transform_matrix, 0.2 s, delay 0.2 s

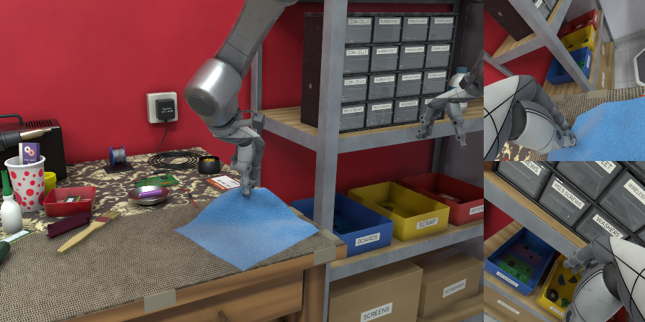R 337 18 841, 0 0 -100, 100 0 0, 104, tips 9 -10 133, 25 112 135, 7 113 135, -11 113 131. L 302 589 819, -1 2 -100, -59 81 2, 0, tips 17 -44 135, 18 -58 137, 7 -47 77, -11 -44 69. Camera -456 985 1148, 85 -43 -30, -45 -89 0
right matrix: 0.000 1.000 -0.002 0.337 1.000 0.000 -0.002 0.018 -0.002 -0.002 -1.000 0.841; gripper: 0.104; thumb: 0.009 -0.010 0.133; index: 0.025 0.112 0.135; middle: 0.007 0.113 0.135; ring: -0.011 0.113 0.131
left matrix: -0.809 -0.588 -0.006 0.302 -0.588 0.809 0.018 0.589 -0.005 0.018 -1.000 0.819; gripper: 0.000; thumb: 0.017 -0.044 0.135; index: 0.018 -0.058 0.137; middle: 0.007 -0.047 0.077; ring: -0.011 -0.044 0.069

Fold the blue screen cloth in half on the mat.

right matrix: 0.000 1.000 -0.001 0.337 1.000 0.000 -0.001 0.018 -0.001 -0.001 -1.000 0.841
left matrix: -0.936 -0.352 -0.003 0.279 -0.352 0.936 0.014 0.595 -0.002 0.014 -1.000 0.827; thumb: 0.020 -0.070 0.124; index: 0.022 -0.033 0.126; middle: 0.007 -0.047 0.073; ring: -0.011 -0.044 0.064
